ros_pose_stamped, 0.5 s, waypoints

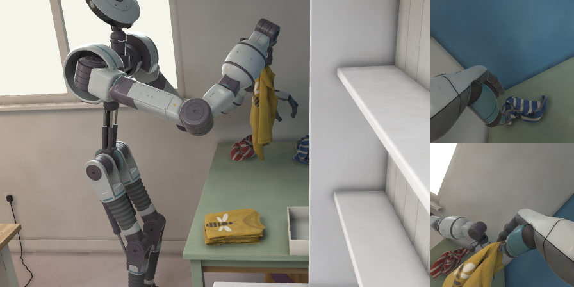R 658 191 1325, -4 42 -91, -8 90 42, 0, tips 23 53 153, 31 70 156, 4 58 154. L 720 409 1003, 25 6 -97, -93 -25 -25, 48, tips 21 -23 153, 30 -92 154, 6 -92 154. Base. Camera 970 -1756 1685, -27 90 -35, 96 26 -7
right_pose: {position: {x: 0.6577, y: 0.1911, z: 1.3254}, orientation: {x: 0.045, y: -0.976, z: -0.214, w: 0.008}}
right_gripper: {position: 0.0000}
right_thumb: {thumb_x: 0.0232, thumb_y: 0.0528, thumb_z: 0.1532}
right_index: {index_x: 0.0315, index_y: 0.0702, index_z: 0.1559}
right_middle: {middle_x: 0.0044, middle_y: 0.0584, middle_z: 0.1539}
left_pose: {position: {x: 0.7202, y: 0.4090, z: 1.0026}, orientation: {x: -0.788, y: 0.602, z: -0.080, w: 0.100}}
left_gripper: {position: 0.0481}
left_thumb: {thumb_x: 0.0209, thumb_y: -0.0234, thumb_z: 0.1529}
left_index: {index_x: 0.0296, index_y: -0.0916, index_z: 0.1544}
left_middle: {middle_x: 0.0060, middle_y: -0.0921, middle_z: 0.1544}
base: {forward: 0.0000, left: 0.0000, turn_left: 0.000}

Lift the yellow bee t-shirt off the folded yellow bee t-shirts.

right_pose: {position: {x: 0.6578, y: 0.1904, z: 1.3251}, orientation: {x: 0.045, y: -0.976, z: -0.213, w: 0.008}}
right_thumb: {thumb_x: 0.0251, thumb_y: 0.0824, thumb_z: 0.1398}
right_index: {index_x: 0.0289, index_y: 0.0477, index_z: 0.1463}
right_middle: {middle_x: 0.0064, middle_y: 0.0508, middle_z: 0.1494}
left_pose: {position: {x: 0.7195, y: 0.4094, z: 1.0026}, orientation: {x: -0.784, y: 0.609, z: -0.078, w: 0.097}}
left_gripper: {position: 0.0479}
left_thumb: {thumb_x: 0.0208, thumb_y: -0.0237, thumb_z: 0.1529}
left_index: {index_x: 0.0297, index_y: -0.0906, index_z: 0.1543}
left_middle: {middle_x: 0.0060, middle_y: -0.0922, middle_z: 0.1542}
base: {forward: 0.0000, left: 0.0004, turn_left: 0.000}
